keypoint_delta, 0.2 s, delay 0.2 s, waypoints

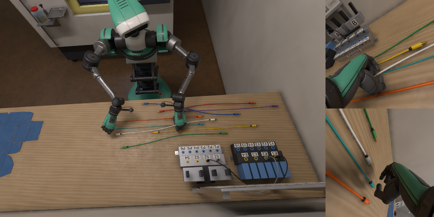R -415 964 344, -64 77 -3, 5 0 -100, 5, tips 18 32 106, 18 61 108, 6 43 74, -10 41 66, -21 39 59. L 42 1007 367, -13 99 -3, -22 0 98, 9, tips 18 -30 106, 18 -64 108, 6 -44 74, -10 -40 66, -21 -39 60. Base. Camera 1003, -4 89 45, 100 5 0

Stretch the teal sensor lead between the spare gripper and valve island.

R505529501497497496497497505t500501499i500500500m500500499r500500500l500501500 L500501500502499494499499506t500495500i501505500m500500500r499500500l500500500 B500500500
